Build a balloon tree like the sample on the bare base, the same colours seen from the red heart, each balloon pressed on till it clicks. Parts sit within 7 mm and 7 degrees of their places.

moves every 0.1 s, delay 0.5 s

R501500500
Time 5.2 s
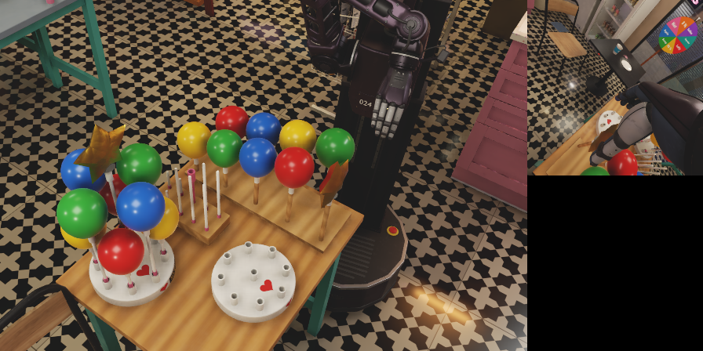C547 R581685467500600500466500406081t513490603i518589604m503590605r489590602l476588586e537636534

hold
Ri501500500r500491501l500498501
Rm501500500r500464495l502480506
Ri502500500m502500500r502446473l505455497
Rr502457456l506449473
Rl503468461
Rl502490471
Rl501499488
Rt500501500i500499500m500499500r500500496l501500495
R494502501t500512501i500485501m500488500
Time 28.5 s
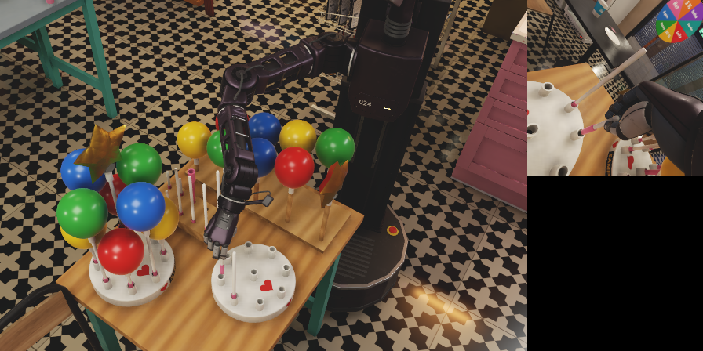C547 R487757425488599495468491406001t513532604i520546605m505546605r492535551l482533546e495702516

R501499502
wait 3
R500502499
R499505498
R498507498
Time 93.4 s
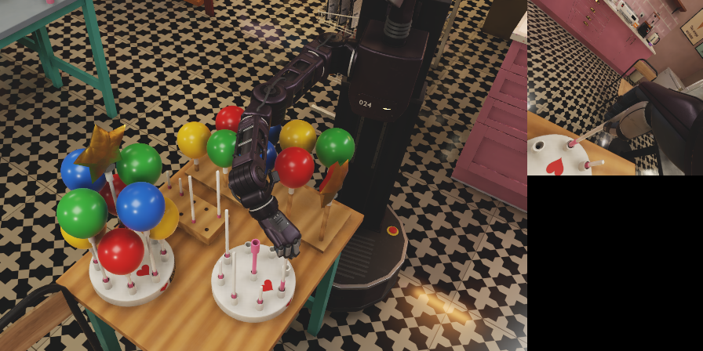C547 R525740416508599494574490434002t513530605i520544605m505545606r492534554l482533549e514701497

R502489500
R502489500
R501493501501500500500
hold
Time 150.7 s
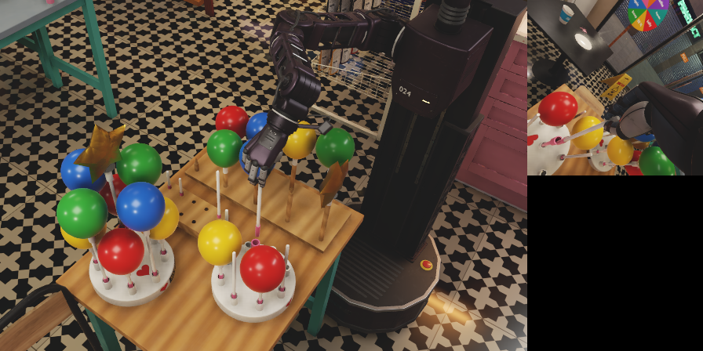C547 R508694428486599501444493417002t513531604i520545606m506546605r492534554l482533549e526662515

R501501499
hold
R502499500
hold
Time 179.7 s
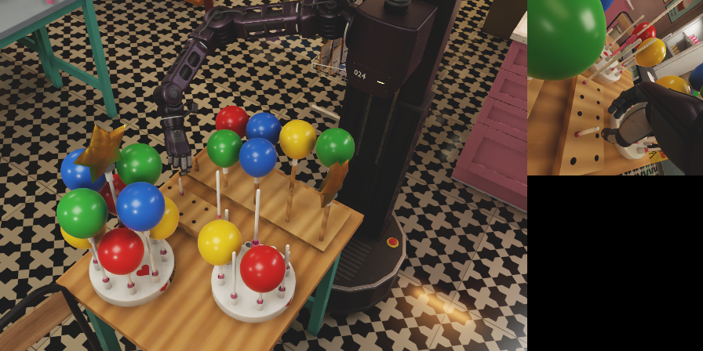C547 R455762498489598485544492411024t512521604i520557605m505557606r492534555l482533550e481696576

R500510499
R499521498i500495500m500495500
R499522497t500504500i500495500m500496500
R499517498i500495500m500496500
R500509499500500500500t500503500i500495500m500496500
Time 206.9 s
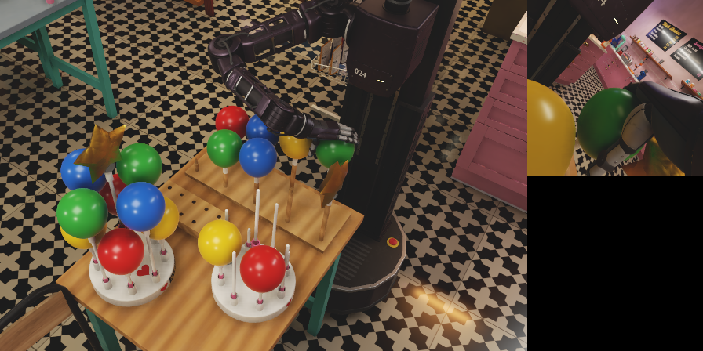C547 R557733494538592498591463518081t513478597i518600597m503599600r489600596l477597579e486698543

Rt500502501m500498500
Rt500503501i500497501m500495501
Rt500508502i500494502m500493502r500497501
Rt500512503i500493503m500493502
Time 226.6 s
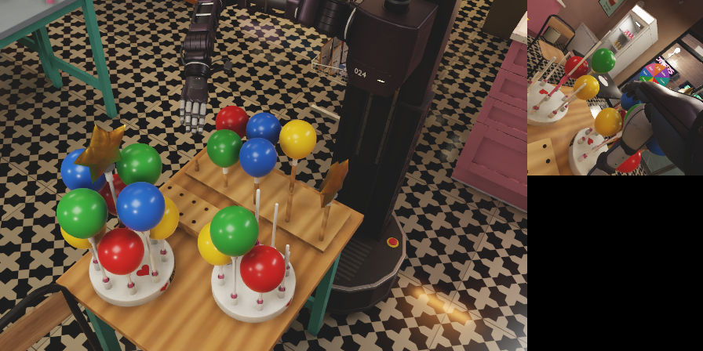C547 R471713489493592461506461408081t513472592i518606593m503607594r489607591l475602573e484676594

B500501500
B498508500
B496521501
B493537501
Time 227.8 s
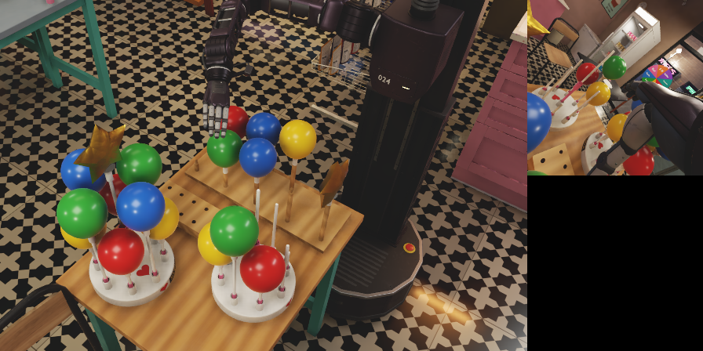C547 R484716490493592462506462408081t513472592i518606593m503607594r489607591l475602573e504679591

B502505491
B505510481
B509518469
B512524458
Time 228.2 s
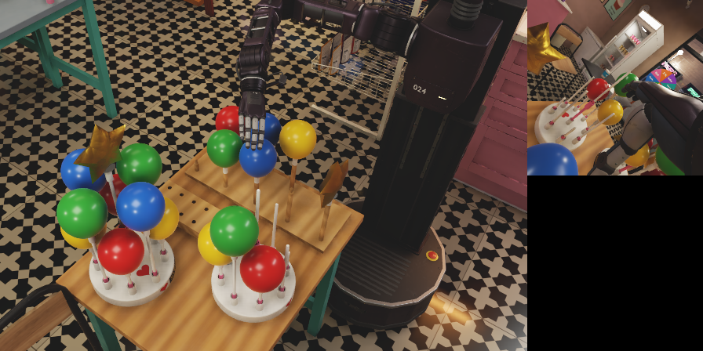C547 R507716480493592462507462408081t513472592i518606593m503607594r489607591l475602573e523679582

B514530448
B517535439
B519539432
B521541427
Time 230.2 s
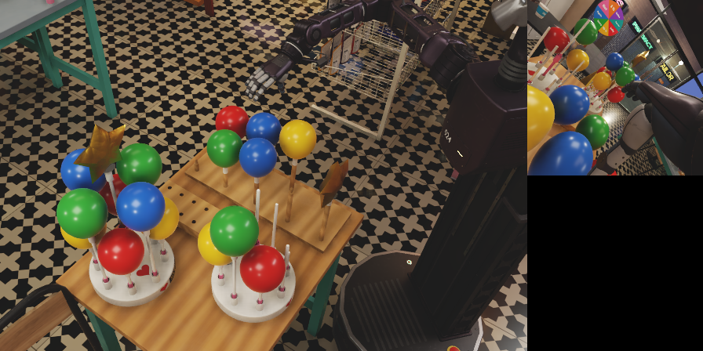C547 R514716523469592477440462429081t513472592i518606593m503607594r489607591l475602573e597679584

hold
R491500501
R480503505
R472512511
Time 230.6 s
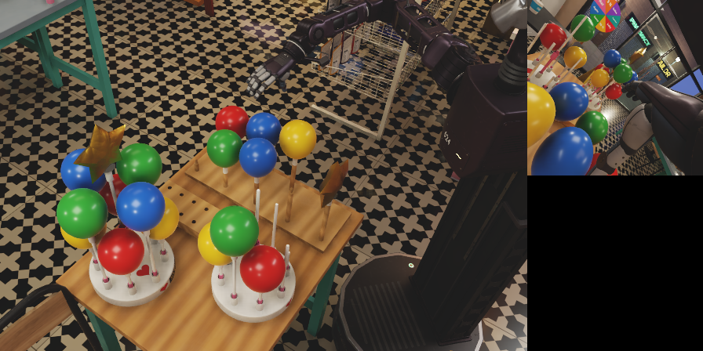C547 R515716525468592478438462431081t513472592i518606593m503607594r489607591l475602573e600679584

R469522516
R470532522
R475538526501500500500
R482540526
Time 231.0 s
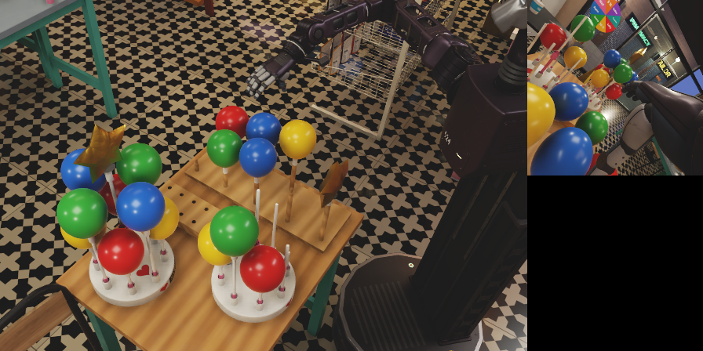C547 R513716525468592478439462431081t513472592i518606593m503607594r489607591l475602573e599679583

R487538524e490525491
R493531519e494525494
R497524514500500500500e496520495
R499513506
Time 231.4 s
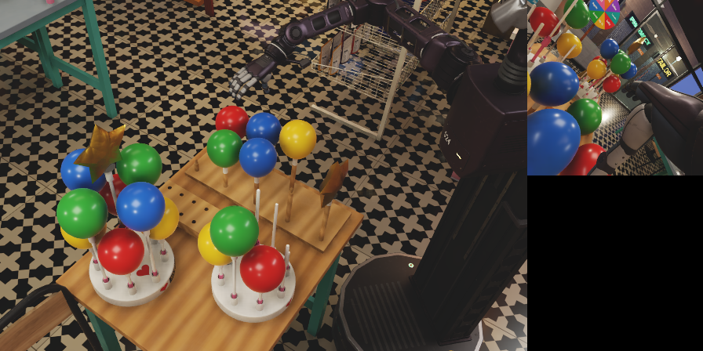C547 R501725533468592478438462431081t513472592i518606593m503607594r489607591l475602573e590680579

hold
hold
hold
hold
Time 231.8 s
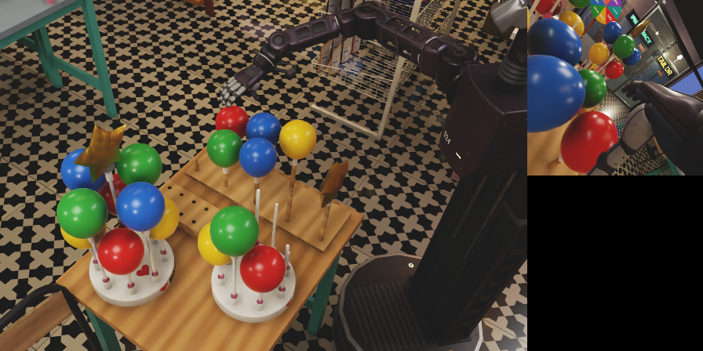C547 R496739542469592478438462431081t513472592i518606593m503607594r489607591l475602573e585689576

hold
hold
R500499499
hold
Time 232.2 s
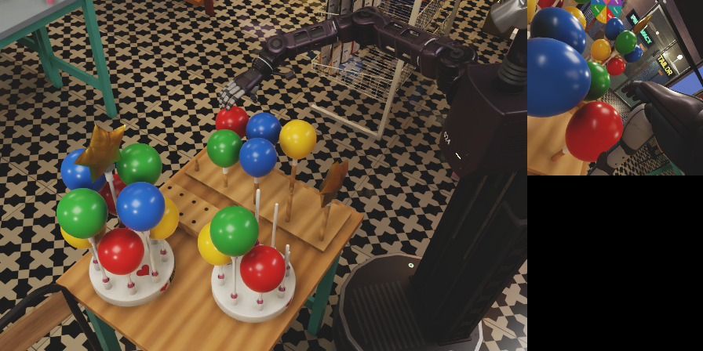C547 R495744545469592478439462431081t513472592i518606593m503607594r489607591l475602573e584692575

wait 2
R499509498t500504502i500498501m500499500r500498502l501498502
R496518496500499500500t501519510i500490505m500494502
R493523494t500505504i500498501m500499501r500498502e490520487
R493523493t501520509i500490505m500494503e492522487
R495521494t500492496i500504499m500501501e494520488
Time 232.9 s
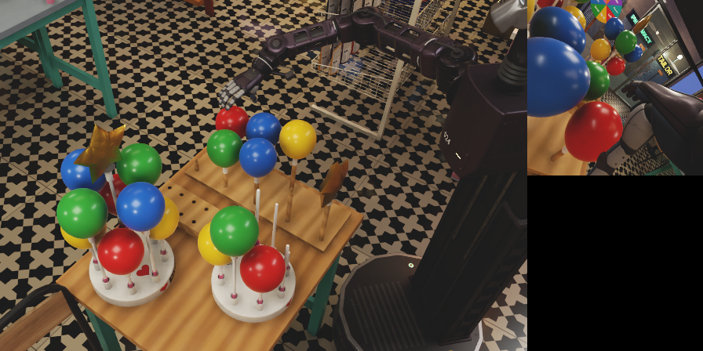C547 R495744545469592478439462431081t513472592i518606593m503607594r489607591l475602573e584692575

R496516495t500508503i500495503m500497502e496515490
R498508497t500488494i500506498m500503500e498509494
Ri500504498
Rt500490494
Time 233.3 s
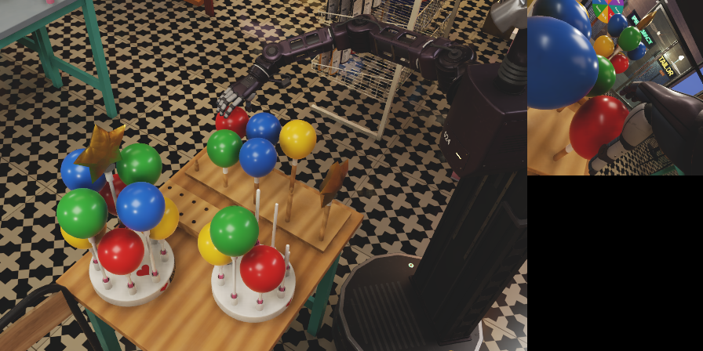C547 R493751543469592477439462430081t513482598i518601596m503604595r489605593l476601575e581696572

Rt500495497
hold
hold
Rt500502502i500494504m500494504r500495504l501497503
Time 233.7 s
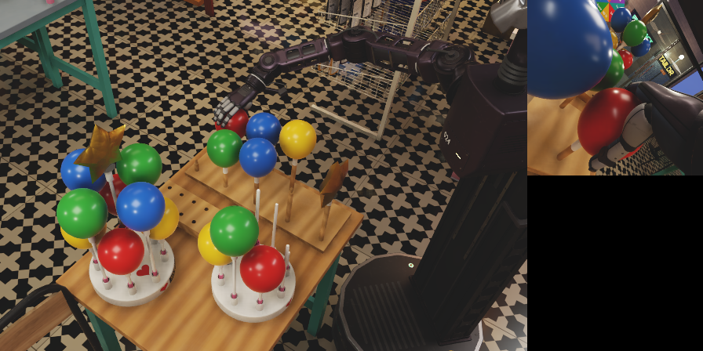C547 R491757542469592477439462430081t513482598i518601597m503603597r489605593l476600575e579703568

Rt500504503
Rt500504503i500494504m500494504r500494504l500497503
Rt500504502i500494503m500494503r500493504l500496504
Ri500494503m500494503r500493504l500496504
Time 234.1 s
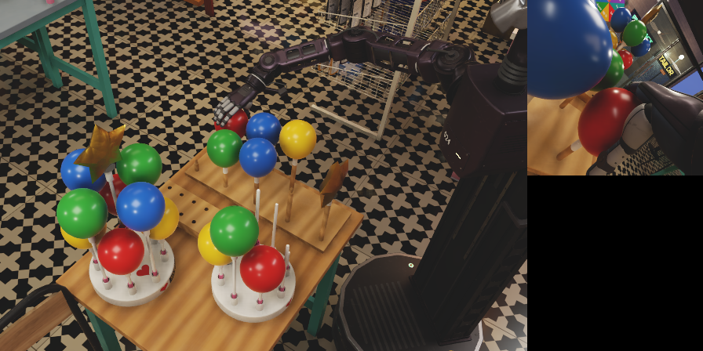C547 R491757542469592477439462430081t513475594i518604595m503604597r489605593l476600575e579703568

Rt500502501i500495503m500494503r500494503l500496504
R501500499t500503502i500501499m501500500r500494503l500496503
Rt500504502r500495502l500492506
Rt500504502m500501499r500495501l500493504
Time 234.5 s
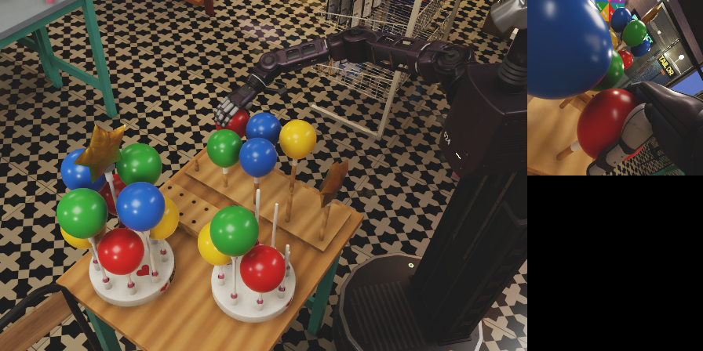C547 R491757542469592477439462430081t513478597i518598599m503598601r490599597l476597578e579703568

Rt500501500m500499500r500501500l500499501
Rt500504501i500498501m500497501r500500501
Rt500509503i500495502m500496501
Rt500513504i500494503m500495501r500497501
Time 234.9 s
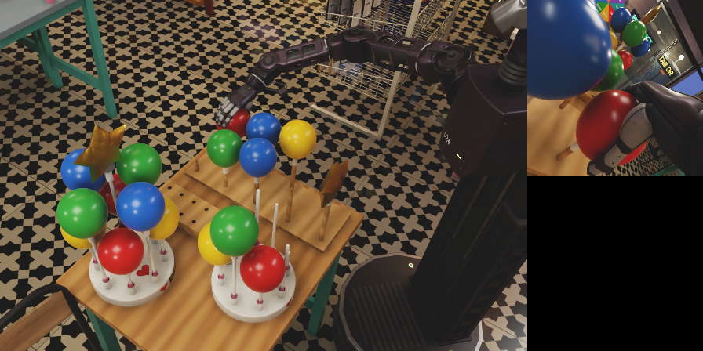C547 R491756542469592477439462430081t513481599i518594601m503594603r490592601l476592583e579703568

Rt500511503m500495501
Rt499511503i500494503m500494502r500496501l500499501
Rm500493502
hold
R500499499
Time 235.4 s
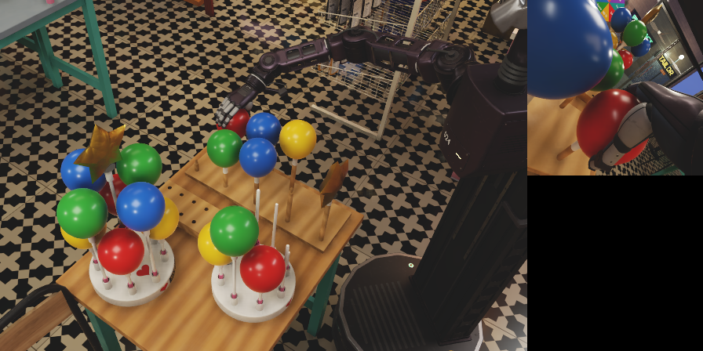C547 R491757542469592477439462430081t513485600i518595600m503594603r489591602l476588586e579703568

R500492499
R500483499
R501470499
R501461499t499512503i499494502m501493502l500499501
R501452499
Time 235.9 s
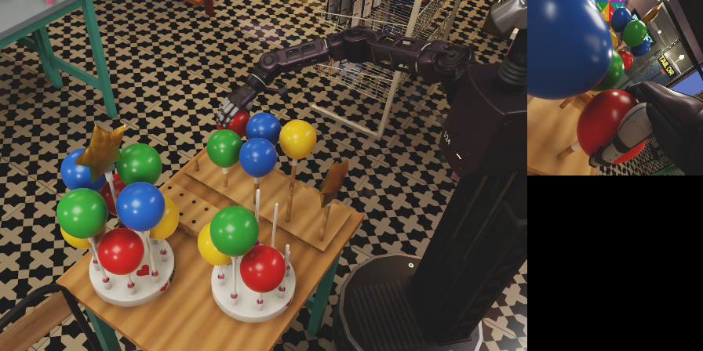C547 R491757542469592477439463430081t513488602i518593602m503593604r489589603l476587586e579703568

R501448497
R501446491500496500500
R501449483501492500500
R501454471501489500500
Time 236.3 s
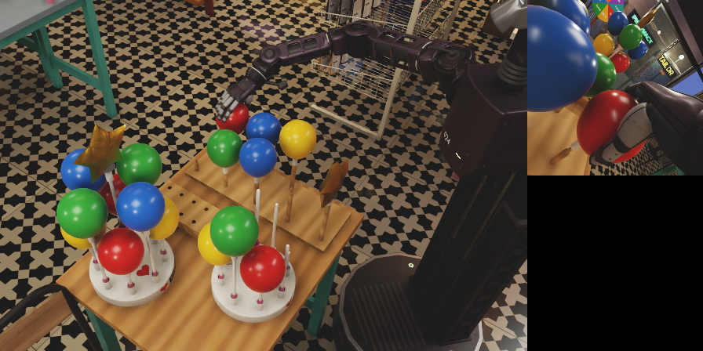C547 R491748542469592478439463430081t513489602i518592602m503592604r489589603l476587586e580699570

R501461462501487500500
R502468455501486500500
R504475451501486500500
R506481449501486500500
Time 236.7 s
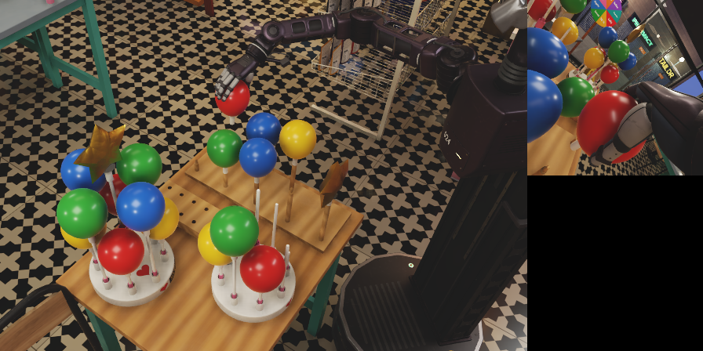C547 R491727540470592477442463428081t513489603i518591603m503591605r489588603l476586587e582691573

R508486447501486500500e480495478
R509490445500485500500e480493476
R511495444500485500500t500510502r501498500e482497475
R511499446501486500500e484501474
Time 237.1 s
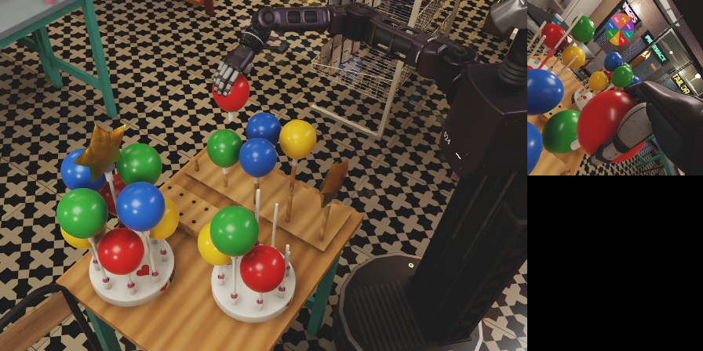C547 R491712524475593473456464418081t513489603i518591603m503591605r489588603l476586587e576686569

R513503446501486500500e483501472
R514507447501486500500
R515511447500486501500i499494502r500497501
R515517449500487501500
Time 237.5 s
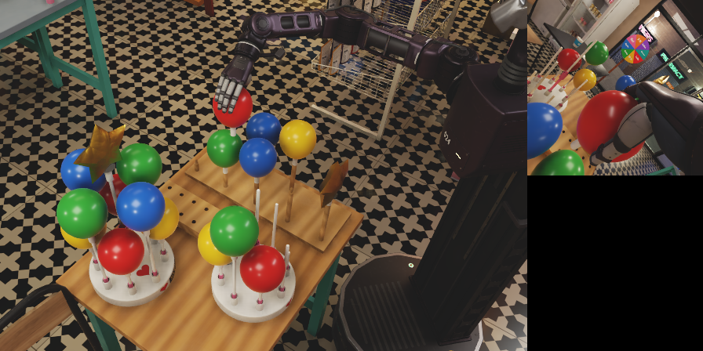C547 R493707504480593470472465411081t513490603i518591603m503591605r489588603l476586587e567683560

R516522452501488500500
R516528457501492500500
R516534461e496515482
R513539470
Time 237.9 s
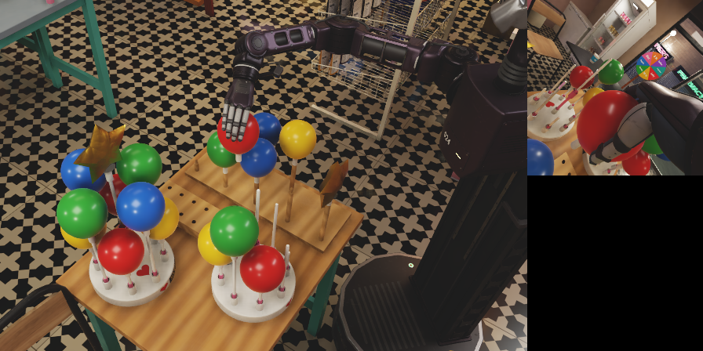C547 R497708482487594468490467406081t513490603i518591603m503591605r490588603l476586587e560683548

R510540479
R507535488t498509502
R504528494
R502515498
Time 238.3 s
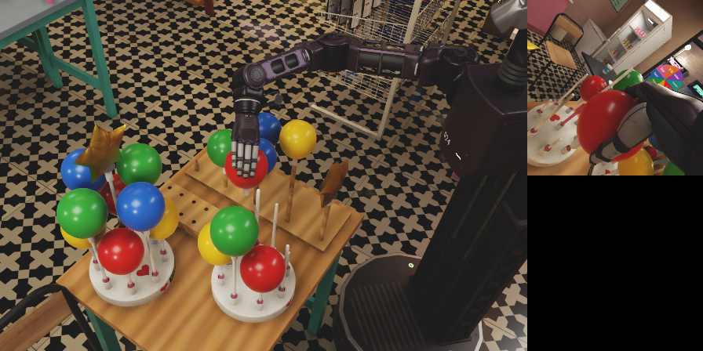C547 R502717462492594467506468406081t513490603i518591603m503591605r489588603l476586587e555689536

R502505499
Rt498511502i499495502m501494501
hold
hold
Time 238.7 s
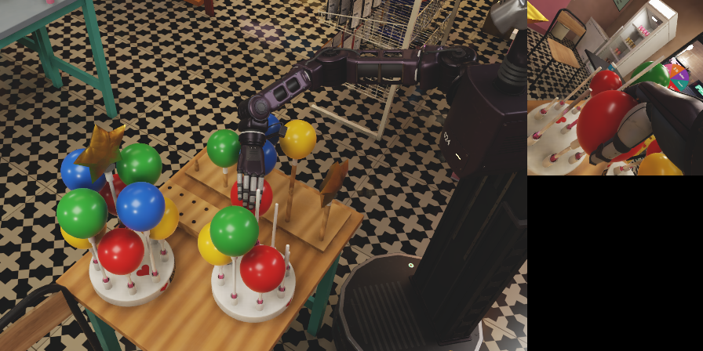C547 R506735452492594467506468406081t513489603i518591603m503591605r489588603l476586587e555697532

R500499497499500501500
R499499495498500502500
R499499496t498510502i498493502r501494501
hold
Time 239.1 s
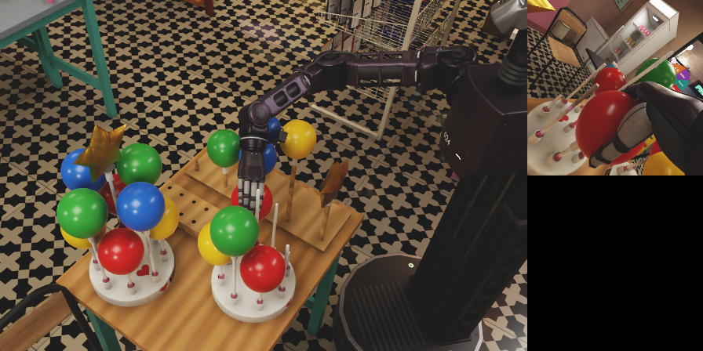C547 R506738452492594467506467406081t513488602i518592603m503592605r489589603l476586587e555699531

R500501498
R500504496
R500505495
R500505496
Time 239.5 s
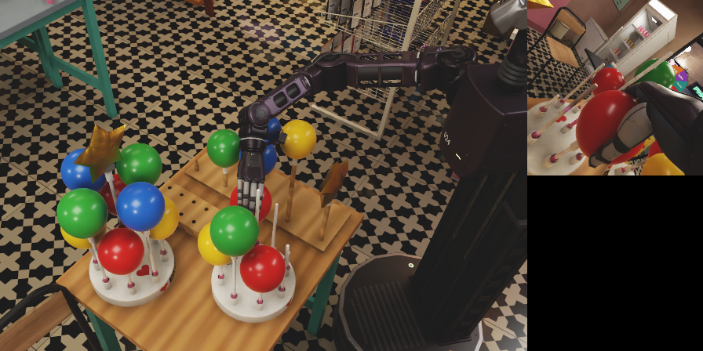C547 R505737451490593465507466406081t513488602i518593602m503594604r489590602l476586587e555699530

R500505498
R501505499
hold
R501501500
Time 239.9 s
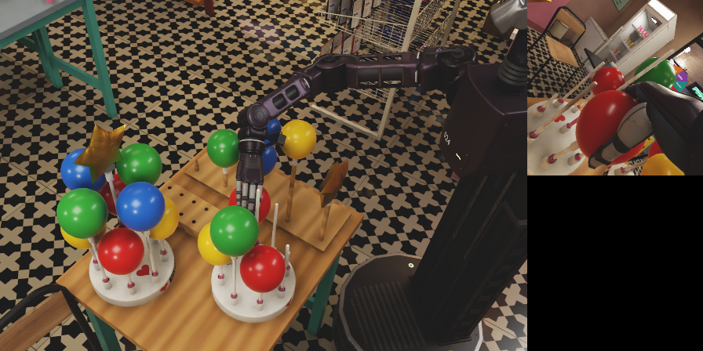C547 R505739450490593465507466406081t513487602i518593602m503594604r489590602l476586587e555700529

hold
hold
R502505500t496511502i497494502m502492501r502494502
R502511500
